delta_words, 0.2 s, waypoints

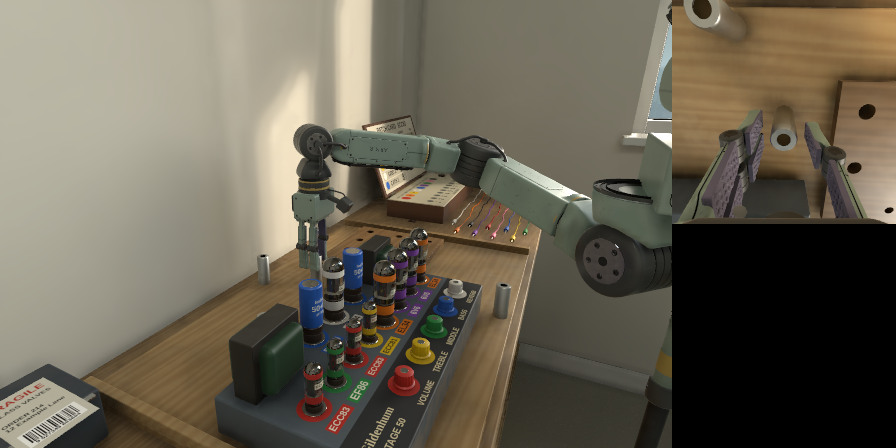R -47 360 837, 0 100 0, 47 0 88, 43. Base. Camera 432, 0 32 95, 100 1 0

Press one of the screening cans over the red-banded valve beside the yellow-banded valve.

R down 2 away 1 B500500500
